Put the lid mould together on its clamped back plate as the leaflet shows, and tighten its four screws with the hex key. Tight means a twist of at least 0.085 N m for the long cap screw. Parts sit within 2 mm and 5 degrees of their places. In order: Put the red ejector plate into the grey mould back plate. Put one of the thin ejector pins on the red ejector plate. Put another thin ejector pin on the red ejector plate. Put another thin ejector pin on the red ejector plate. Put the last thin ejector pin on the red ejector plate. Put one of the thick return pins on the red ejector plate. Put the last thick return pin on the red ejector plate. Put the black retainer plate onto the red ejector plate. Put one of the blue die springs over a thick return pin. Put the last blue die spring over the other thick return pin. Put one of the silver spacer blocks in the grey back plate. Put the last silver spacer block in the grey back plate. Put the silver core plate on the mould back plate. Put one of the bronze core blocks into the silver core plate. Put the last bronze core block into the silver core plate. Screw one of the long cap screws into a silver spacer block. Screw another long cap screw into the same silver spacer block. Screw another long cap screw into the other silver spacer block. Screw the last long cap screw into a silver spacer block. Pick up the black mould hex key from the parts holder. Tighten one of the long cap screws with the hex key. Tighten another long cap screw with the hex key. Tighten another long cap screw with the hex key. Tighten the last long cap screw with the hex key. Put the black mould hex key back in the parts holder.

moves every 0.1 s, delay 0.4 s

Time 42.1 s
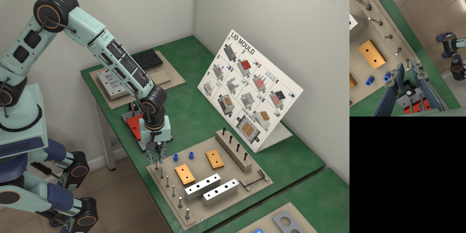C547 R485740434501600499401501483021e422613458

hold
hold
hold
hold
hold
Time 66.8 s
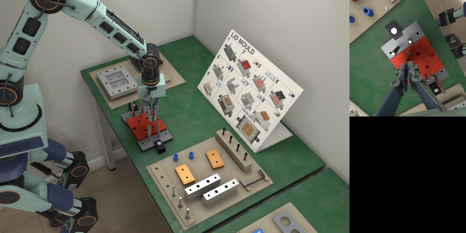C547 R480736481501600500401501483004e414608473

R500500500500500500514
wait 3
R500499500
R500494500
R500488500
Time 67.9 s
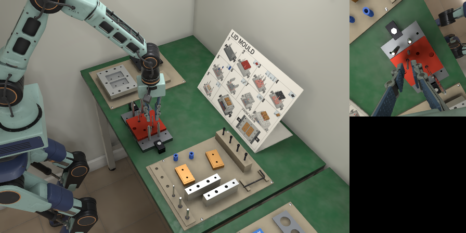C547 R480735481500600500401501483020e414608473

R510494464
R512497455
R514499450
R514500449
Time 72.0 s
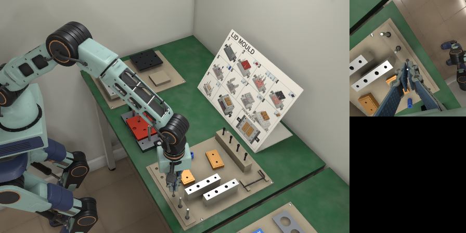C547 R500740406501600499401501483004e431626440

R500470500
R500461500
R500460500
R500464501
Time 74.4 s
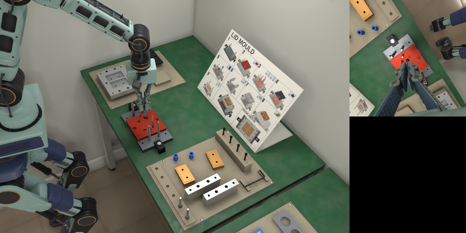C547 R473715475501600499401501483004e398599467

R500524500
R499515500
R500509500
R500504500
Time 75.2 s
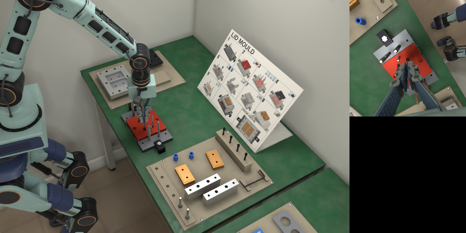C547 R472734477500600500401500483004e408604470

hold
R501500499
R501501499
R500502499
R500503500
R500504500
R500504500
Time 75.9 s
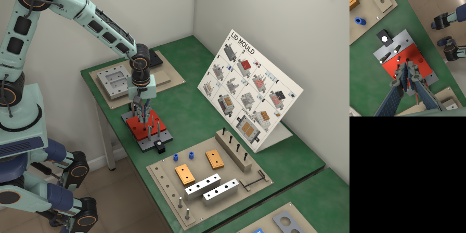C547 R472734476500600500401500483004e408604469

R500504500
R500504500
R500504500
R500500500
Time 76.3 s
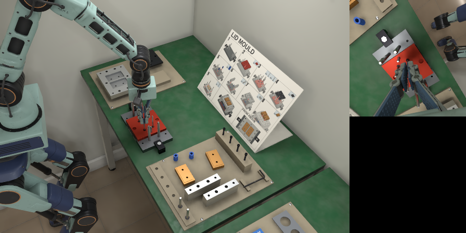C547 R472735476500600500401500483004e409604470

hold
hold
hold
hold
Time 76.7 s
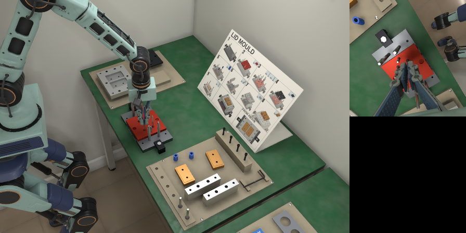C547 R472736476501600500401501483004e410605470

hold
R500500500500500500516
hold
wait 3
R500496500
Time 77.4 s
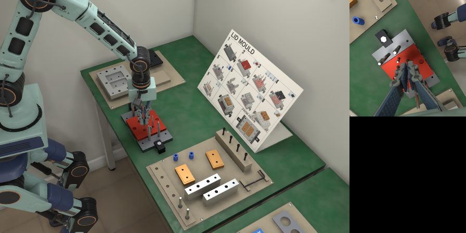C547 R472736476501600500401500483004e409605470

R500490500
R501481500
R501476499
R504478491
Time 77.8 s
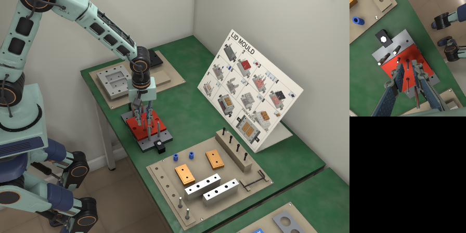C547 R472736476501600500401500483022e409605470

R508486481
R513492469
R517496460
R520499453
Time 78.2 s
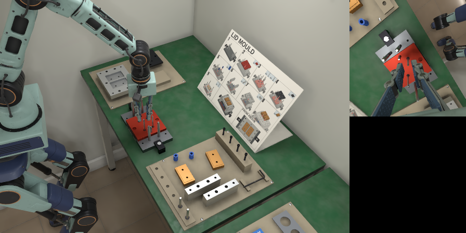C547 R472729476501600500401501483022e405602469

R520500451
R521500451
R521500451
R521501451500500499500
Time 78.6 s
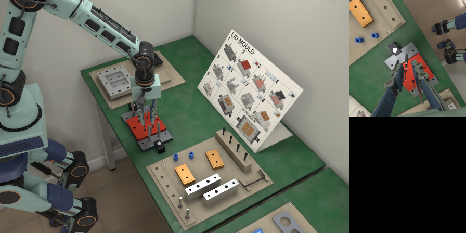C547 R477724464501600500401501483022e406603464

R520501452
R520500452
R521500451
R521501451
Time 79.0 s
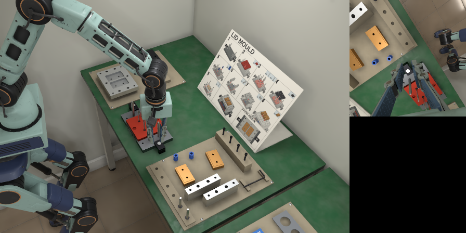C547 R487724442500600500401500483022e414607456

R521501452
R519505456e519526480
R517509460e518527481
R512516471e514523484
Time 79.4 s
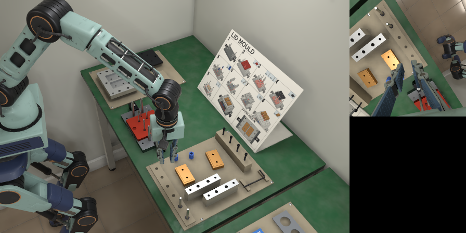C547 R496724421500600500401500483022e422615447

R507520483e510516490
R503518493
R501512499
R500506500
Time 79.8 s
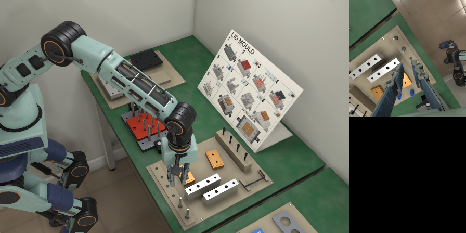C547 R504726401500600500401500483022e430626437

R500502500500500500500
hold
hold
R500504501
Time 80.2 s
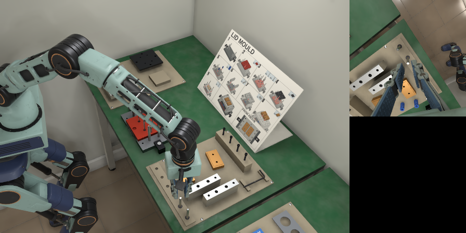C547 R506733396501600500401501483022e433632434

R500509501
R500514500
R500516499
R499514500
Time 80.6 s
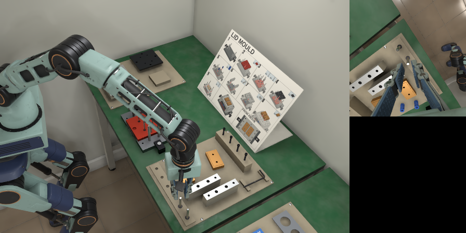C547 R506734396501600500401501483022e433632434

R500508500
R500503500
hold
hold
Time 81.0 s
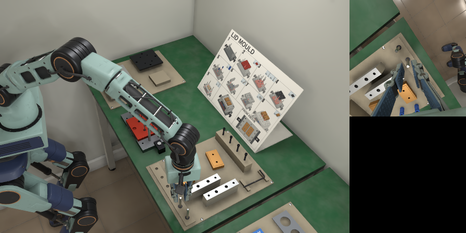C547 R506739396500600500401500483022e435634433

R500500500
R500500500500500500478
hold
hold
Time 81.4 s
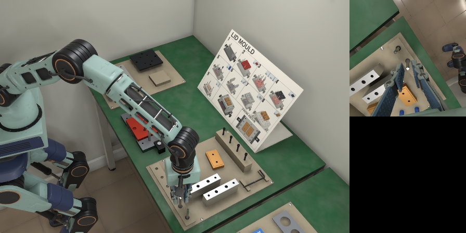C547 R506741396501600500401501483022e435635433

hold
hold
hold
hold
R500496500
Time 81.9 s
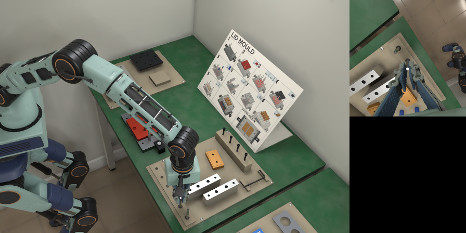C547 R506742396501600500401501483007e435635433

R500489500
R500479499
R500470499
R500463500
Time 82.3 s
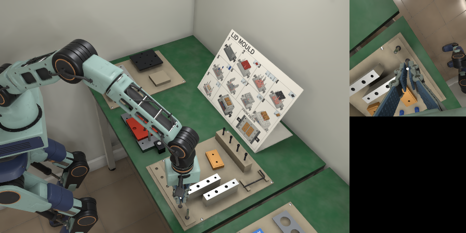C547 R506741396501600500401501483007e435635433

R501459501
R500464501
R499472504
R496481515
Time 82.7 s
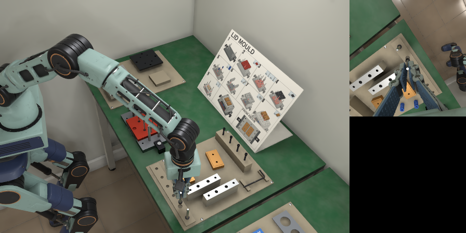C547 R506731396501600500401501483007e433631434

R494487528
R491493540
R489497547
R488499551
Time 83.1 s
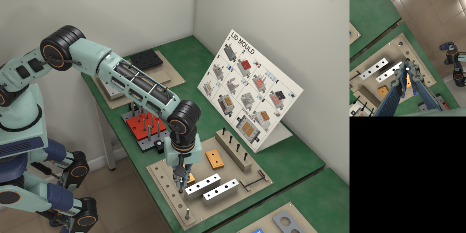C547 R506717398501600500401501483007e429626435

R488499551
R487500552
R488500551e488487524
R488500552
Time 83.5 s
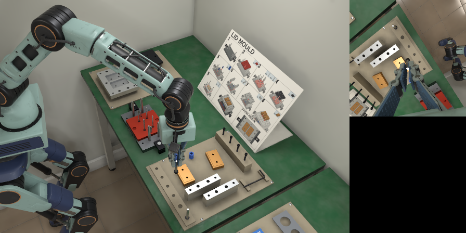C547 R501714416501600499401501483007e424617444

R488500552
R488500551
R488500551
R488499550
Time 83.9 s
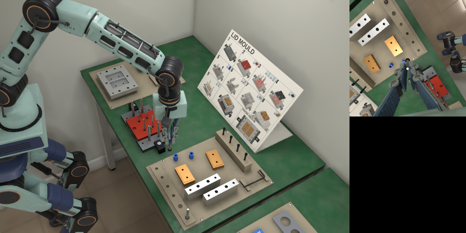C547 R496714438501600500401501483007e417610454

R488499551
R488500550
R489501549
R490503542
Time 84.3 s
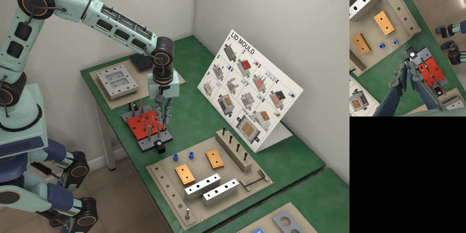C547 R491714461501600500401501483007e412606462

R492506533
R495512522
R497519511
R499528505
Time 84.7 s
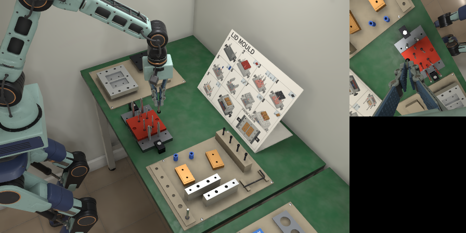C547 R485714482501600500401501483007e408604469

R500533501
R500532499
R500524499
R499516500
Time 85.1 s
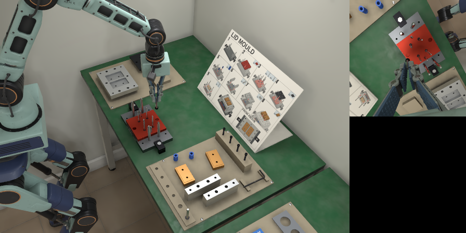C547 R483721491501600500401501483007e409605473

R500510500
hold
hold
hold
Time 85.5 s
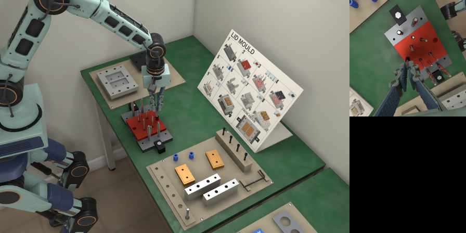C547 R483733491500600500401501483007e416609474

hold
hold
hold
R500501499
R500502499
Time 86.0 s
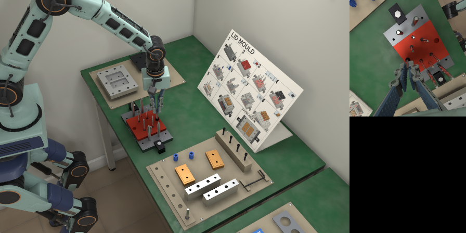C547 R483735491501600500401501483007e417610475

R500503500
R500503500
R500503500
R500503500
R500503500
R500503500
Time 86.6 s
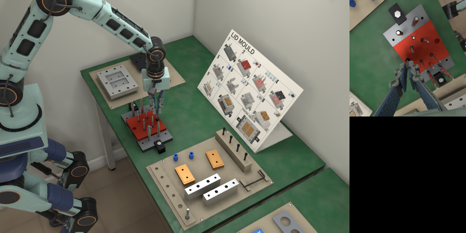C547 R483736490501600501401501483007e417610475

R500500500
hold
hold
hold
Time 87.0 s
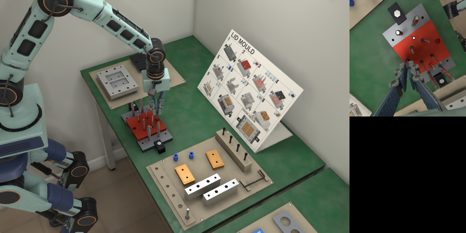C547 R483737490501600500401501483007e418611475

hold
hold
R500500500500500500515
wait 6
R500496500
R500490500
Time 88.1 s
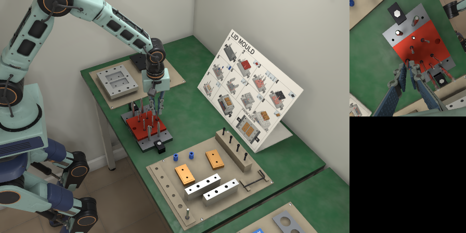C547 R483737490501600500401501483016e418611475

R500482500
R500476500
R502476495
R504482486
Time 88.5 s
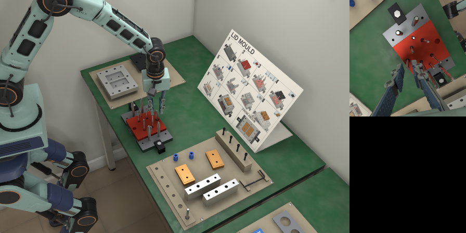C547 R483736490501600500401501483022e417611475

R507490473
R510495461
R512498454
R513499450
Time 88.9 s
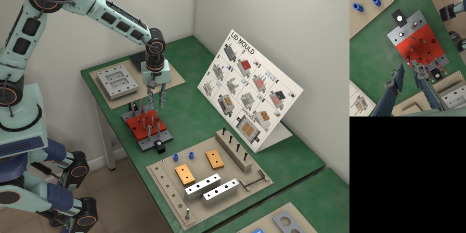C547 R484726489501600500401501483022e413607473

R514500449
R514500448
R514500449
R514500449
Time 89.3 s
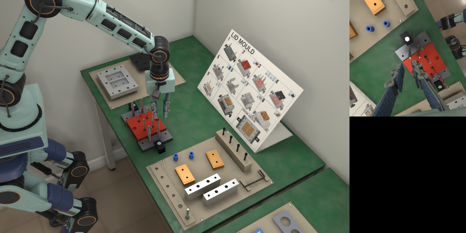C547 R488724471501600501401501483022e414607467

R513501450
R513500450
R513500449
R514500449
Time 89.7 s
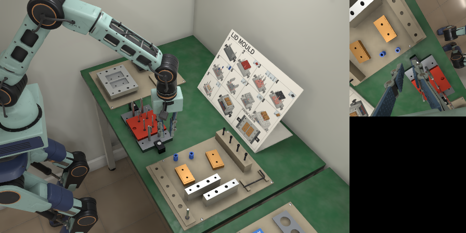C547 R495724449500600501401500483022e418610458

R514501449
R514501449e513520480
R514500449
R514500449
